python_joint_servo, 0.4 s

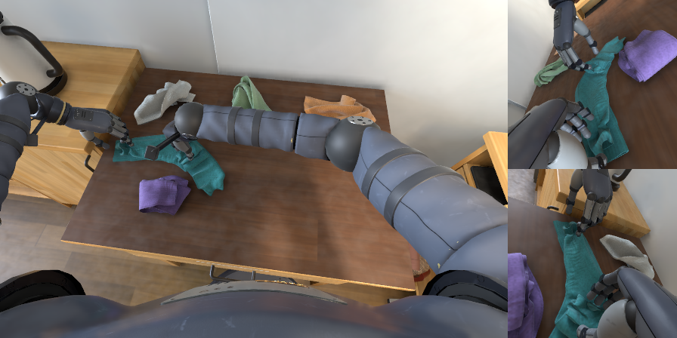R joints 60 -6 -89 70 40 -57 38, 490 199 854, -5 -5 -100, 70 71 -7, 37, tips 15 21 124, 21 74 125, 4 73 125, -13 73 122, -28 75 110. L joints 33 46 -22 58 88 -86 -91, 520 412 847, 0 -2 -100, -19 98 -2, 43, tips 15 -24 124, 21 -96 125, 4 -70 125, -13 -70 121, -28 -72 109. Torso joints 764. Base. Head 0 62. Camera 115 1 1456, 47 0 -88, 0 -100 0
right.servo_j([1.041, -0.102, -1.548, 1.217, 0.707, -0.986, 0.665])
right.gripper.move(0.037)
right.move_thumb(0.015, 0.021, 0.124)
right.move_index(0.021, 0.074, 0.125)
right.move_middle(0.004, 0.073, 0.125)
right.move_ring(-0.013, 0.073, 0.122)
right.move_little(-0.028, 0.075, 0.110)
left.servo_j([0.570, 0.801, -0.380, 1.014, 1.537, -1.493, -1.591])
left.gripper.move(0.043)
left.move_thumb(0.015, -0.024, 0.124)
left.move_index(0.021, -0.096, 0.125)
left.move_middle(0.004, -0.070, 0.125)
left.move_ring(-0.013, -0.070, 0.121)
left.move_little(-0.028, -0.072, 0.109)
torso.move(0.764)
base.move(0.000, 0.000, 0.000)
head.move(0.000, 1.082)

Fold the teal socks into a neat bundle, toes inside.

right.servo_j([0.990, 0.023, -1.556, 1.469, 0.529, -1.064, 0.865])
right.move_thumb(0.015, 0.020, 0.124)
right.move_index(0.021, 0.073, 0.125)
right.move_ring(-0.013, 0.074, 0.121)
right.move_little(-0.028, 0.076, 0.110)
left.move_thumb(0.015, -0.025, 0.124)
left.move_ring(-0.013, -0.069, 0.122)
